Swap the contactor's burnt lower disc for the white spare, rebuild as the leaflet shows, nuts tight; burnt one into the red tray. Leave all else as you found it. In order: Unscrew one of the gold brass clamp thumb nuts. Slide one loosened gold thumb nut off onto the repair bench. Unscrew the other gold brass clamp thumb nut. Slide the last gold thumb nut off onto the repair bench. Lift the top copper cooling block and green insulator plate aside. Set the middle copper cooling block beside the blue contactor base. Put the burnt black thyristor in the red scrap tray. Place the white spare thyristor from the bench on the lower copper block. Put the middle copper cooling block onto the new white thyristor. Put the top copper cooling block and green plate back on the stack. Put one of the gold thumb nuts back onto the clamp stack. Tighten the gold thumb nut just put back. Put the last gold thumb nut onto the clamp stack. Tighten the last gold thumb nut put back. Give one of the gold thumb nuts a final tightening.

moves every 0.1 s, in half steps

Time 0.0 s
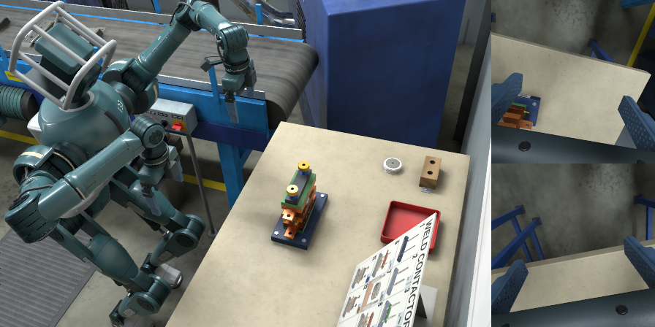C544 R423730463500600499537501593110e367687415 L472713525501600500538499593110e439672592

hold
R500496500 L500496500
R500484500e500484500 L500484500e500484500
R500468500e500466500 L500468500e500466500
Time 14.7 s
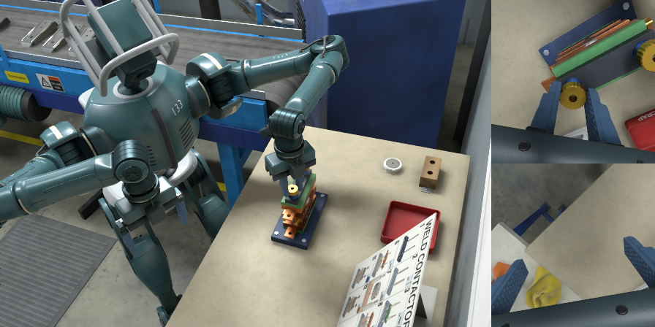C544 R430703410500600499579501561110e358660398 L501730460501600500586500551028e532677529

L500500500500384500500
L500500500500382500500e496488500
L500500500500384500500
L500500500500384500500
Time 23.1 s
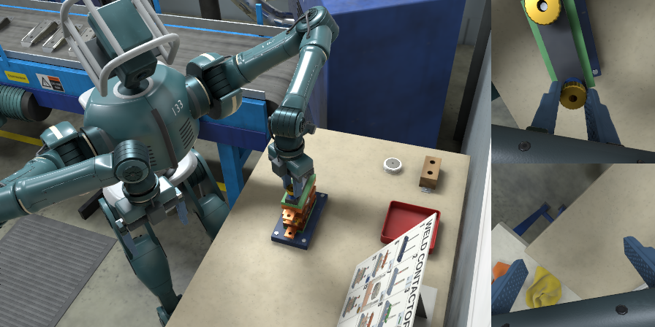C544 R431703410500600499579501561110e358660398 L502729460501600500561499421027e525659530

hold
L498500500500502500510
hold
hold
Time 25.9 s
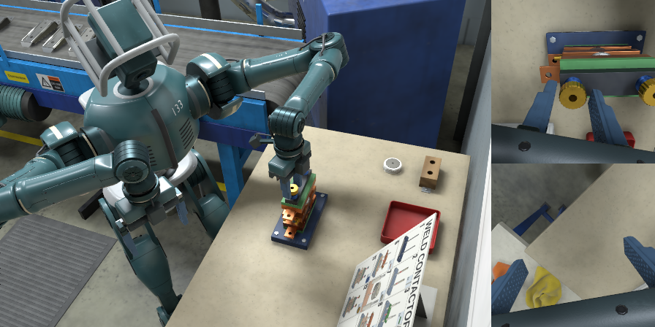C544 R430703410500600499579501561110e358661398 L501729460501600499570500572037e532677529

L500500500502616500500e502508496
L500500500500608500463
L500500500500568500500
hold
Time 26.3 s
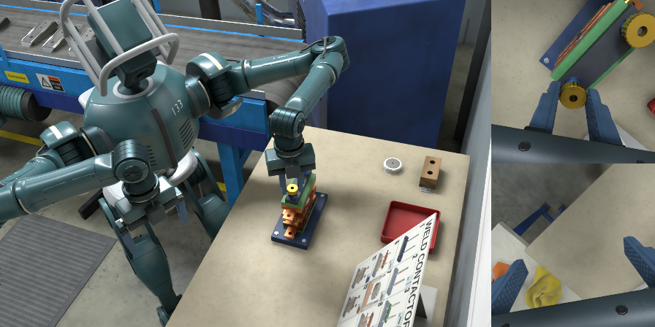C544 R430703410500600499579501561110e358660398 L501729460501600499600499507028e533679529

L500502500500504500500
L500502500500492500500
L500500500500450500500
L500500500500406500500e498488502
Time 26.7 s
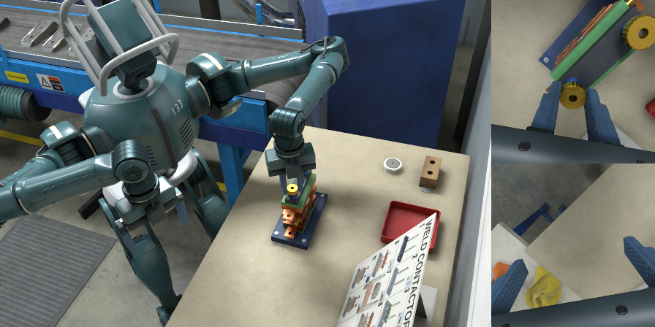C544 R430703410500600499579501561110e358660398 L501729460501600499598499521027e533679529

L500500500500386500500
L500500500500384500500
L500500500500384500500e496486502
L500500500500384500500
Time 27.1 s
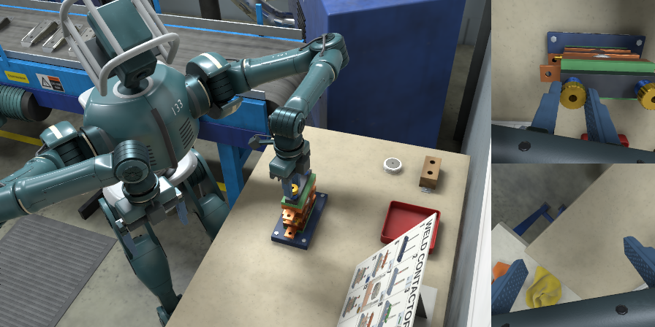C544 R430703410500600499579501561110e358660398 L501729459501600500547500589027e532676529

L500500500500384500500
L500500500498384500500e496486504
L500500502498382500500
L500500502500384500500
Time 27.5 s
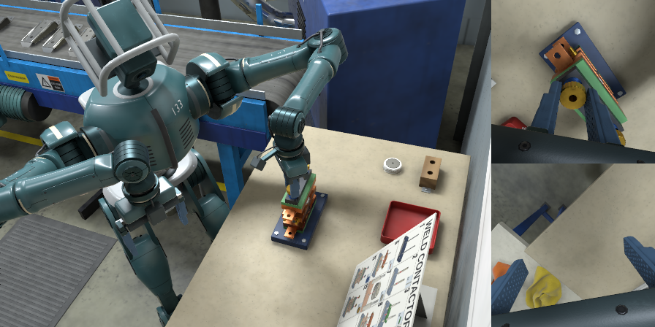C544 R430703410500600499579501561110e358660398 L501729459501600499461501592027e531673529

L500500502500384500500e494484500
L500500502500384500500
L500500502500384500500
L500500502500384500500e494482502
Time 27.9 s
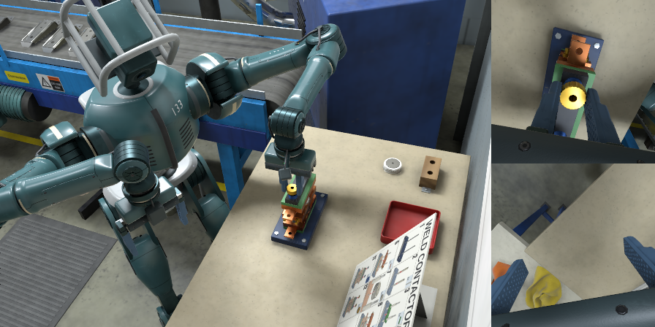C544 R430703410500600499579501561110e358660398 L501729459501600500404501528027e530670529

L500500502500384500500
L500500502500382500500
L500500502500384500500e492482502
L498500502500384500500
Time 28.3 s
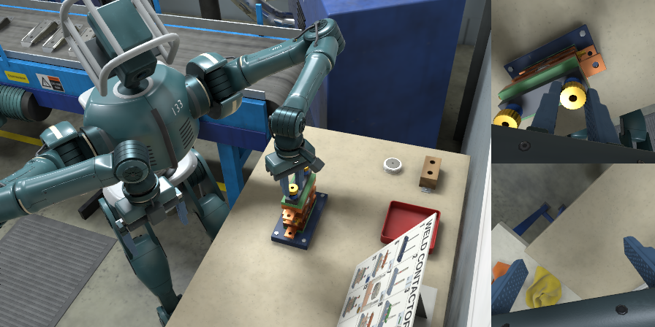C544 R431703410500600499579501561110e358660398 L502729459501600499417500444027e529666530

L498500502500384500500
L498500502500384500500e490478500
L498500502500384500500
L498500502500384502500
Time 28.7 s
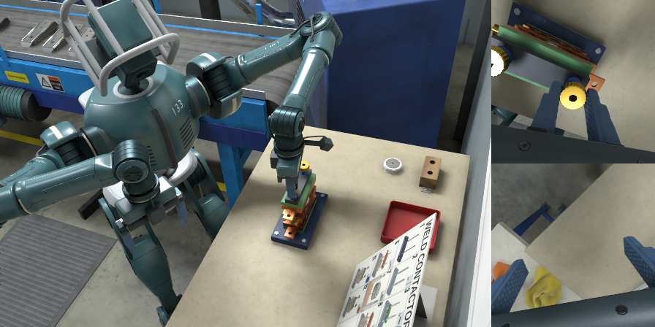C544 R430703410500600499579501561110e358660398 L502729460501600499491500400027e527662530

L498500500500384502500e488478500
L498500500500390500500
L498500500500432500500
hold
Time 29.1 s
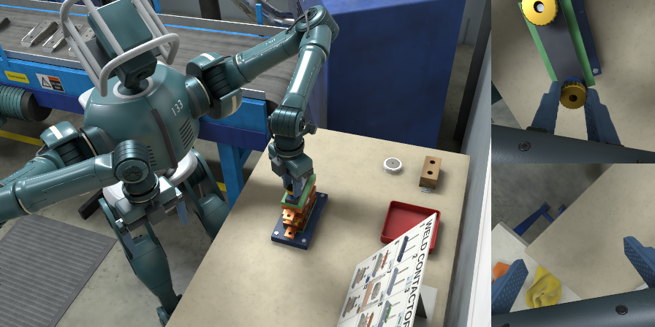C544 R430703410500600499579501561110e358660398 L502729460501600500560499420027e525658530

hold
L498500500500500500500
hold
hold
L500500500500500500510
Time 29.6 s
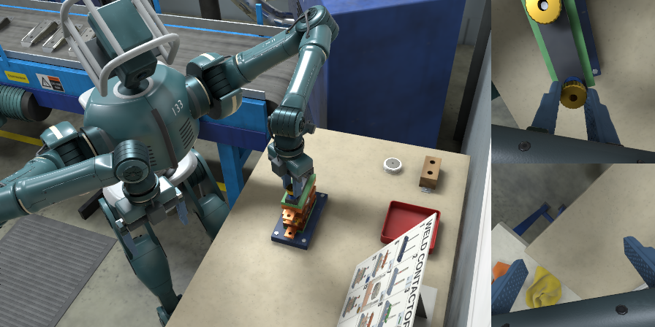C544 R431703410500600499579501561110e358660398 L502729460501600500561499421027e525658530

hold
L500500500
hold
L500500500500508500500
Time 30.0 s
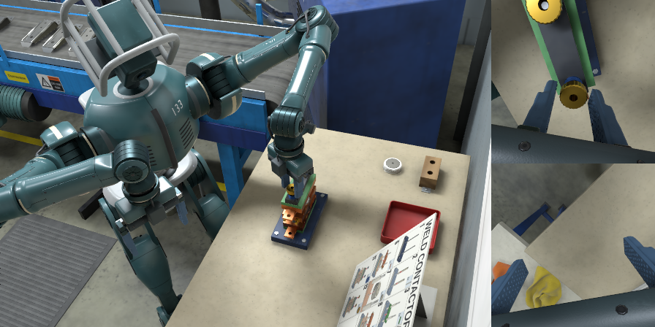C544 R430703410500600499579501561110e358660398 L501729460501600500560499420037e525658530

L500500500500550500500
L500500500500594500500
L500500500500612500500e510518502
L500500500500614500500
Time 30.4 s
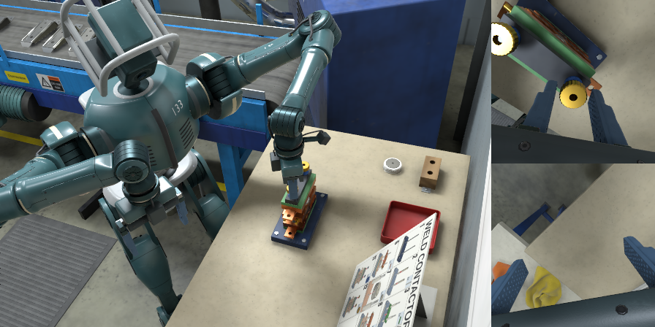C544 R431703410500600499579501561110e358660398 L501729459501600499496499400037e527661530

L500500500500614500500
L500500500500616500500
L502500500500618500500e506514498
L500500500500616500500
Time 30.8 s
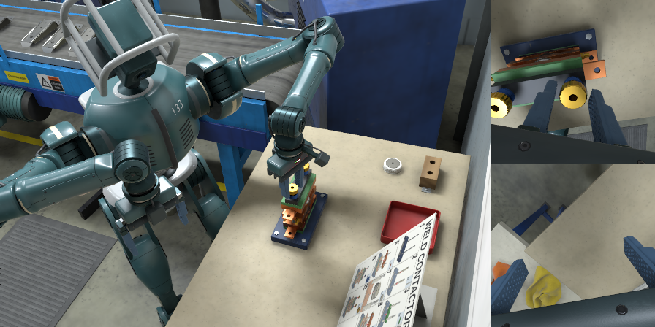C544 R431702410500600499579501561110e358660398 L502729459501600499420500440037e529666530

L500500500500616500500
L500502502500616500500
L500500500500616498500e504512498
L500500500500616498500
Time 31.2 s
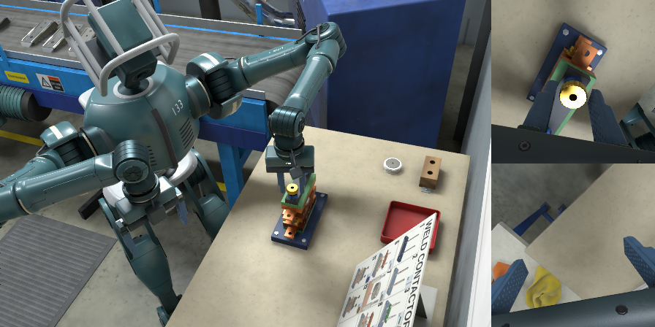C544 R431703410500600499579501561110e358660398 L501729460501600499403501523037e530670530

L500500500502618500500
L500500500502616500500e504512496
L500500500500616500500
L500500500500618500500
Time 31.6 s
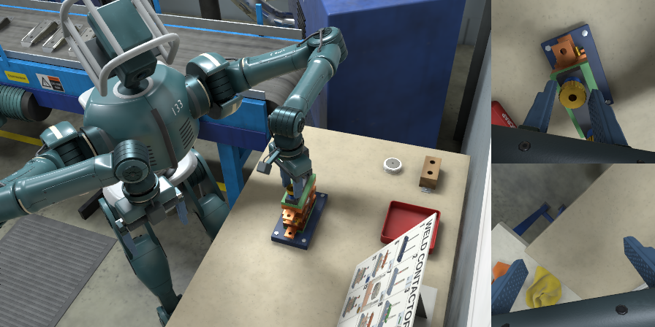C544 R430703410500600499579501561110e358660398 L501729460501600499457501590037e531673529

L500502500500616500500e504510502
L500500500500616500500
L500500500502616500500
L500500500502616500500e502512494
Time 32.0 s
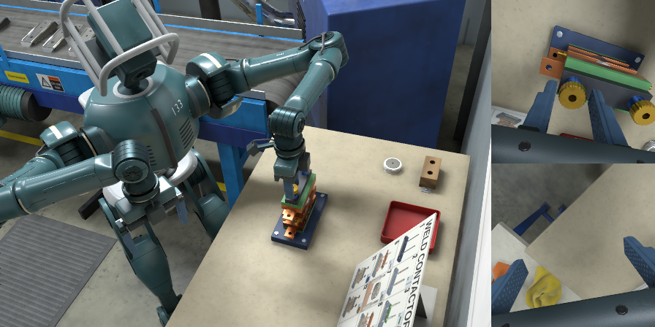C544 R430703410500600499579501561110e358660398 L501729460501600500542500591037e532676529

L500500500500616500500
L500500500500616500500
L500500500502616500500e502506498
L502500500502610500463
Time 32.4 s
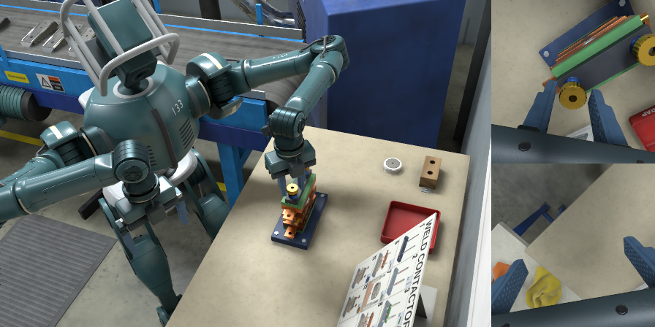C544 R431703410500600499579501561110e358660398 L501729460501600500597499525037e533678529

L500500500500568500500
L500500500500522500500
hold
L500500500500492500500
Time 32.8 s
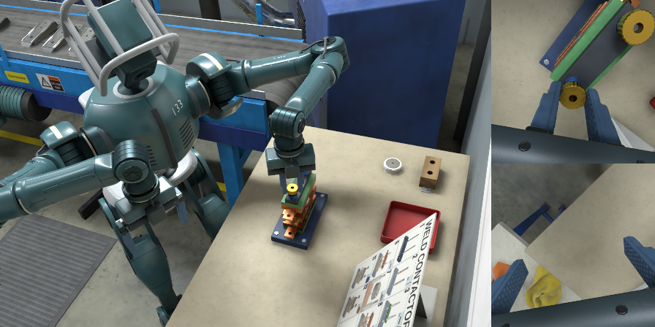C544 R430703410500600499579501561110e358660398 L501729460501600500600499506028e533679528

L500500500500450500500
L500500500500406500500e498490502
L500500500500388500500
L500500500500384500500
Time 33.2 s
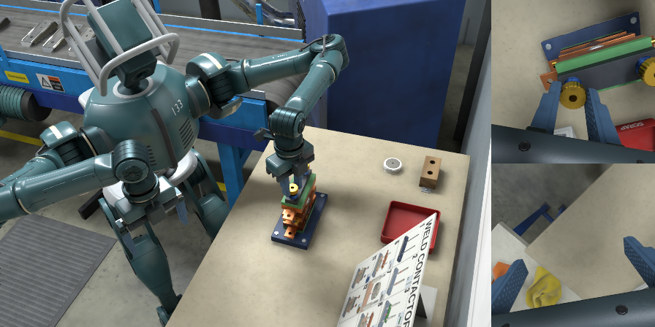C544 R430703410500600499579501561110e358660398 L501729460500600500573500568028e532677529

L500500500498384500500e496484504
L500500500498382500500
L500500500500384500500
L500500500500384500500e496486502
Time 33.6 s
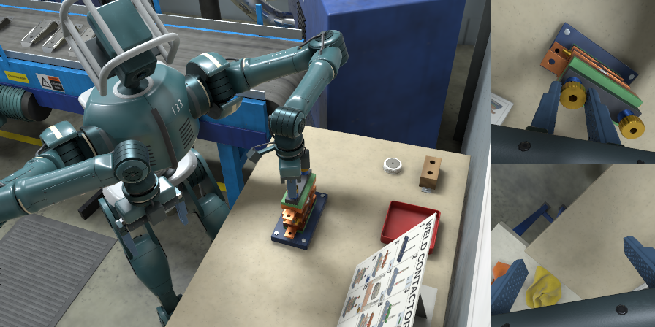C544 R431703410500600499579501561110e358660398 L501729459500600500494500600028e532675529

L500500502500382500500
L500500502500384500500
L500500502500384500500e494482504
L500500502500384500500
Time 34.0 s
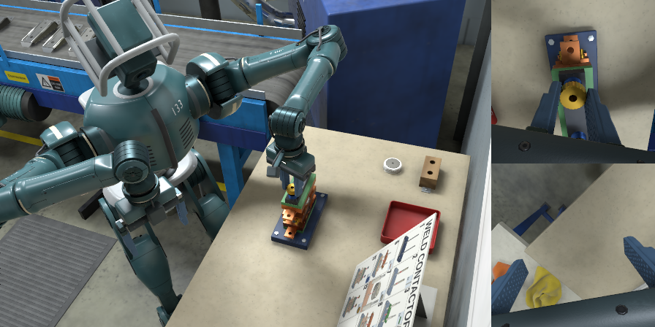C544 R430703410500600499579501561110e358660398 L501729459500600500419500558028e531671529

L500500502500384500500
L500500502500384500500
L500500502500382500500e494482502
L500500502500382500500
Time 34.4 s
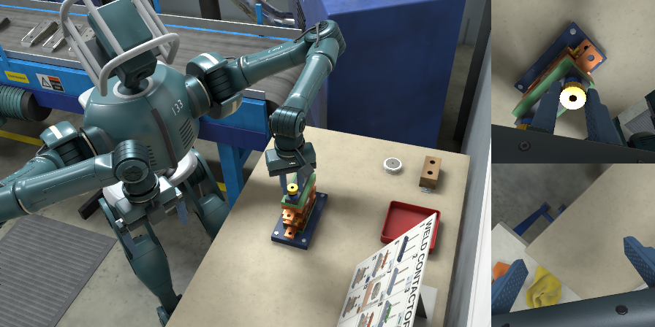C544 R431702410500600499579501561110e358660398 L502729459500600500404500473028e530668530

L500500502500384498500
L498500502500384500500e492482502
L498500502500384500500
L498500502500384500500
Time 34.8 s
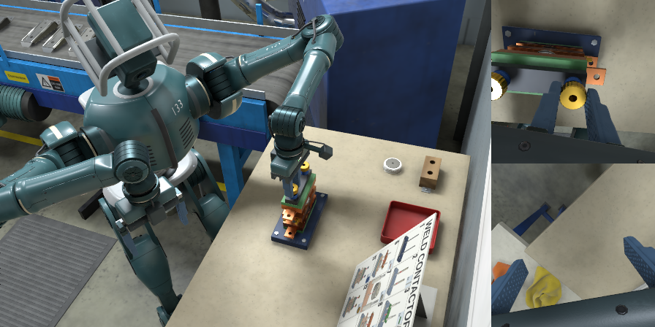C544 R431703410500600499579501561110e358660398 L502729459501600499459500409028e528664530

L498500502500382500500e490478500
L498500500500384500500
L498500500500384502500
L498498500500394502500e488478500
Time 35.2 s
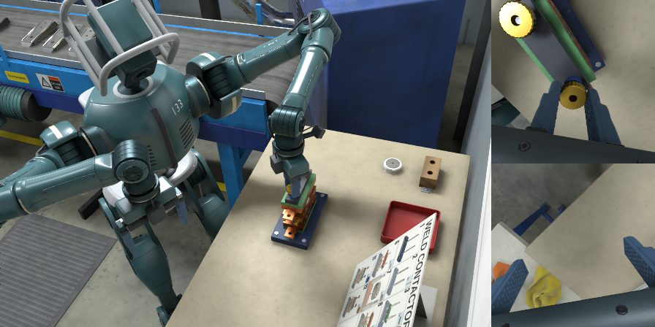C544 R431703410500600499579501561110e358660398 L502729460501600499544499410028e526660530

L498496500500432500500
L498492500
L498490500
L500490500500500500500
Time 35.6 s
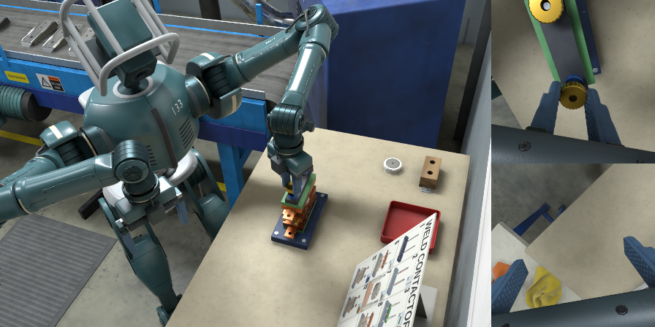C544 R430703410500600499579501561110e358660398 L501727460501600500561499421028e525658530

L500494500
hold
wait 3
L502500500
hold
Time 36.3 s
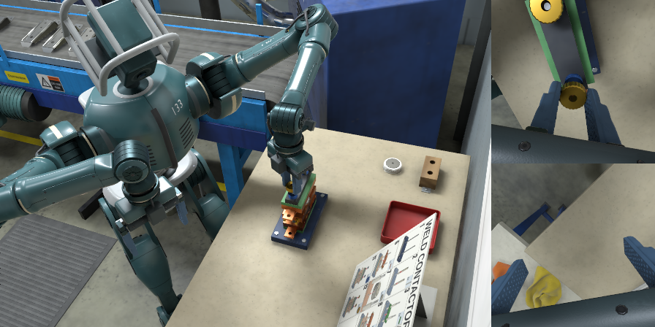C544 R430703410500600499579501561110e358660398 L501727460501600500561499421028e525657530

L500502500
hold
L500500500
hold
L498498494500502500500
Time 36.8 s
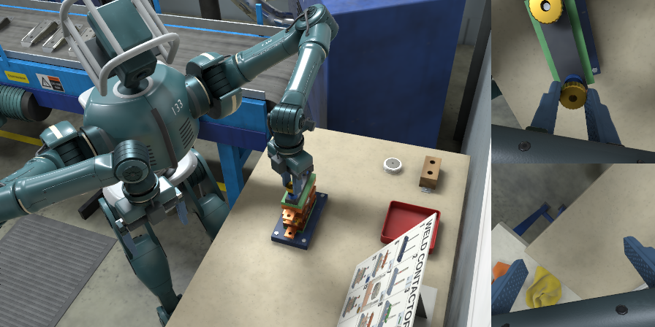C544 R431703410500600499579501561110e358660398 L501727460501600500561499421028e525657530

L492498484500506502500
L485500468500524502500
L479502450500552500500
L473508436500578498500
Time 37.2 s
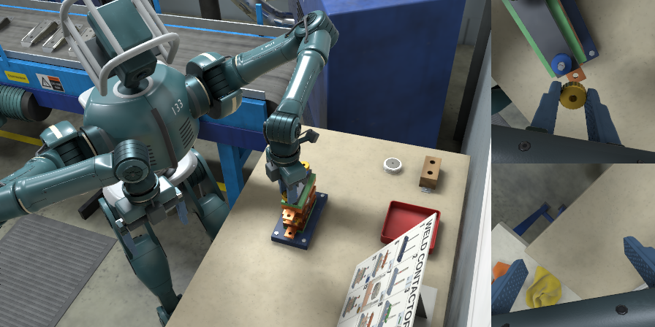C544 R431703410500600499579501561110e358660398 L498727451500600500536500407028e524658523

L469516425498600500500
L469524425498610500500
L471532428498612500500e483530424
L471544433500614500500e481536428
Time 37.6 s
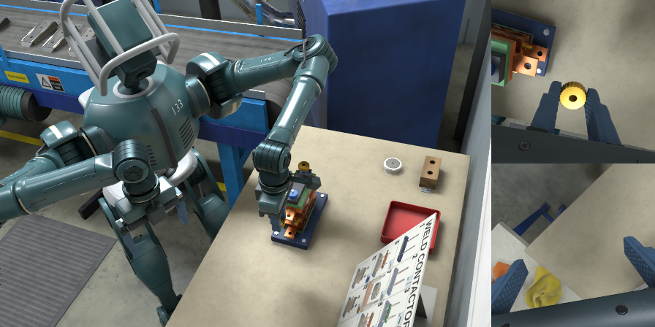C544 R431703410500600499579501561110e358660398 L491733435500600500456500410028e521664505

L473554440498614500500e483544434
L479564448498614500500
L483570458498612500500
L487576468500612500500
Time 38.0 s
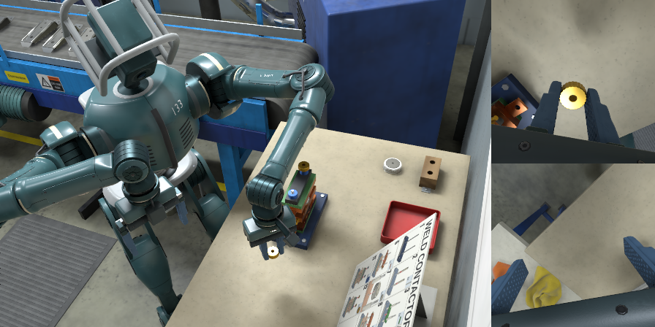C544 R431703410500600499579501561110e358660398 L486748424500600500403500475028e518675492

L490582476500612500500
L496580486498592500500
L498572494498558500500
L500556498500528500500
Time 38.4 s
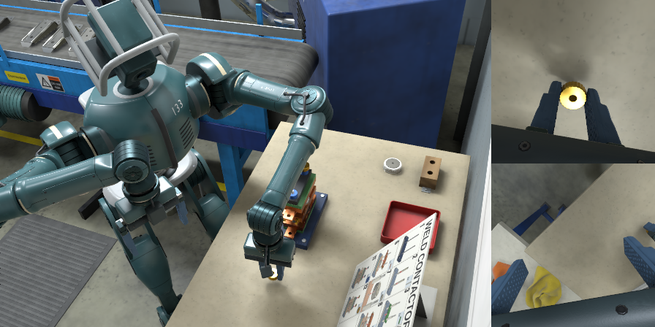C544 R431703410500600499579501561110e358660398 L485765421500600500405500532028e517687487

L500538500500510500500
L500522500
hold
hold
hold
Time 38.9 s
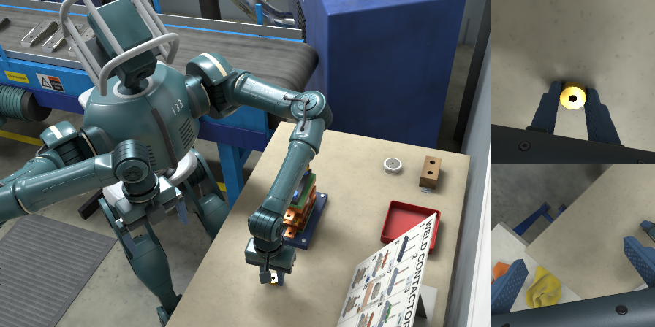C544 R430703410500600499579501561110e358660398 L485768421500600500406500535028e517690486

L500502500500500500514
hold
hold
hold
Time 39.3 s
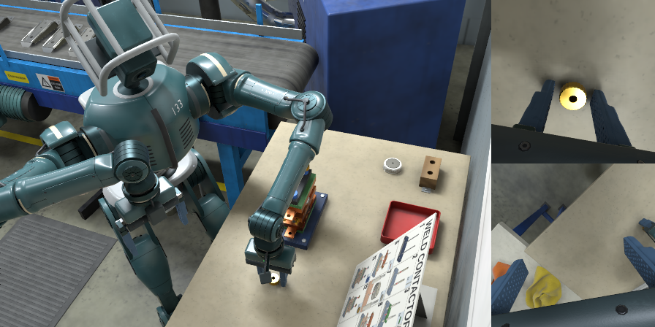C544 R430703410500600499579501561110e358660398 L485769421500600500406500535042e517690486

L500494500
L500484500
L500464502500504500500e500474504
L502442502500512500500
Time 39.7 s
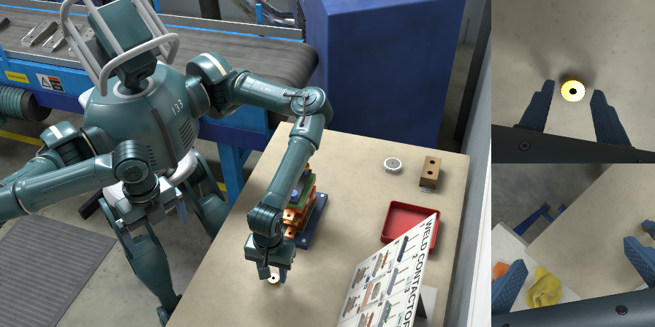C544 R431703410500600499579501561110e358660398 L485763421500600500407500537042e517687486

L504424510500536500500
L508412520500568500500
L515408534502590500500
L521410546502600500500
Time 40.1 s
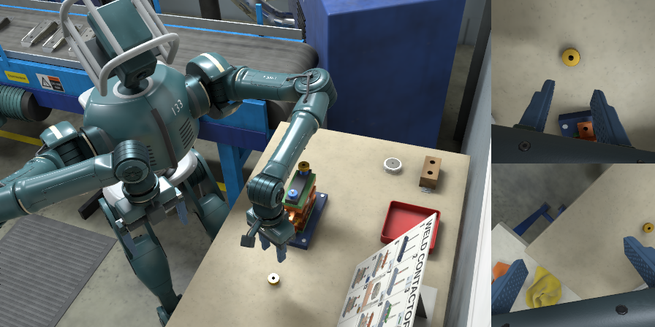C544 R430703410500600499579501561110e358660398 L488744427501600500439501580042e520679493

L525420556502602500500
L529428567502602500500e529476567
L531436573502602500500e531482577
L535444579502602502500e531492583
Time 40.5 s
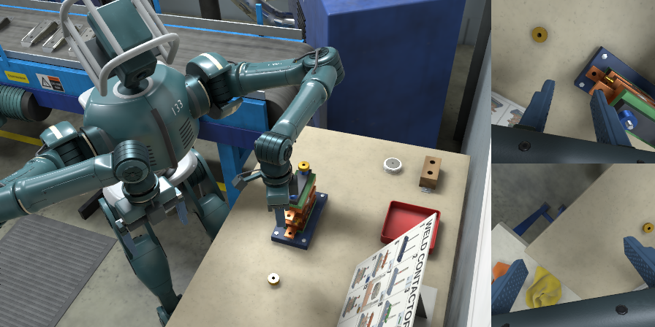C544 R430703410500600499579501561110e358660398 L494728442501600499513501599042e527674508

L537454585502602502500
L539460587502602500500
L538468591502602500500
L540476593502602500500
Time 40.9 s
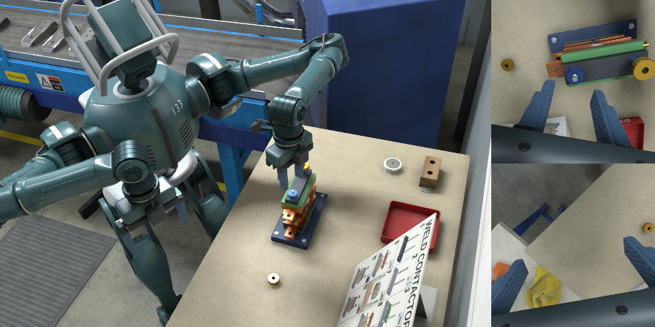C544 R430703410500600499579500561110e358660398 L502720461500600499579500562042e532676528

L538484591502592500500e508518594
L537492583502574500500
L529500565502552500500
L519512544502526500500
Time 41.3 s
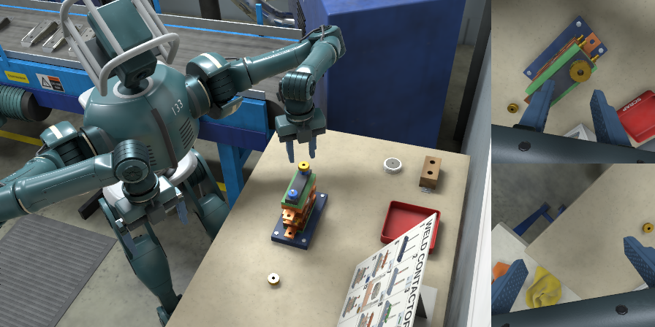C544 R430703410500600499579501561110e358660398 L509718478501600499599500517042e533681546

L512518524
L504520510
L500518502
hold
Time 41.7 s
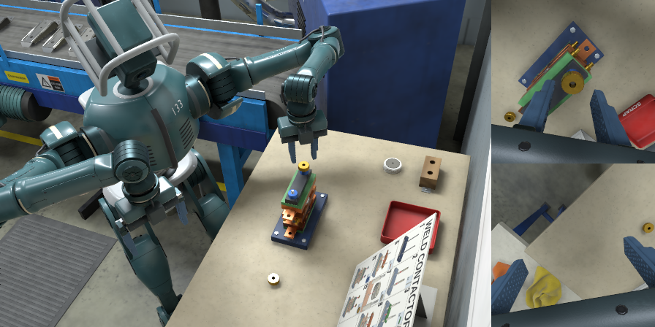C544 R430703410500600499579501561110e358660398 L510722480501600500599499516042e533683550

hold
hold
L500506500500508500500
L500514500500514500500
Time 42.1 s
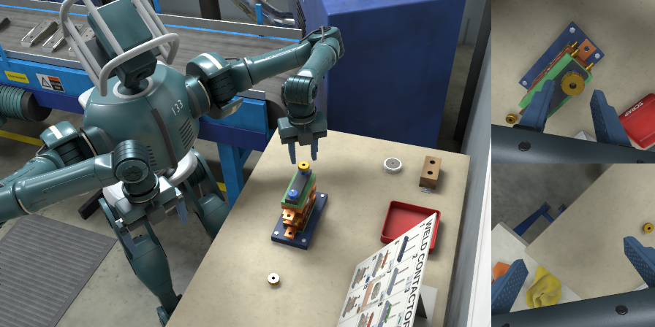C544 R430703410500600499579501561110e358660398 L510723480501600500599499512042e533684550

L500526500500510500500
L500534500500506500500
L500530500
L500520500
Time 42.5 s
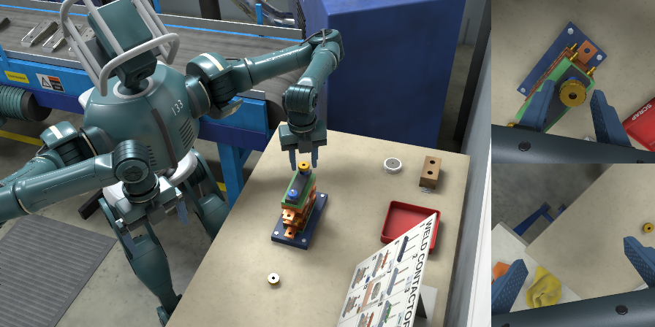C544 R431703410500600499579501561110e358660398 L510729480501600500600499508042e533686551

L500512500
hold
hold
hold
L500498500500500500460
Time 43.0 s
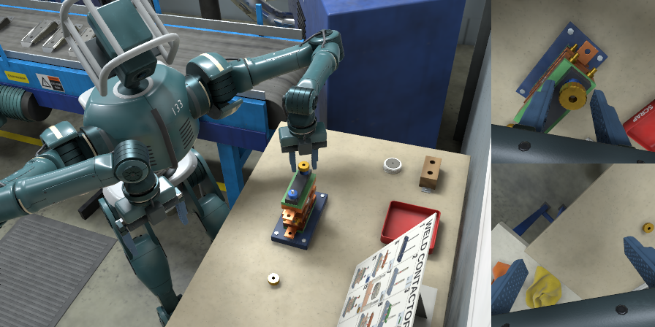C544 R430703410500600499579501561110e358660398 L510730480501600500600499508042e533687551

L500498500500500500460
L500500500500500500460
hold
hold
hold
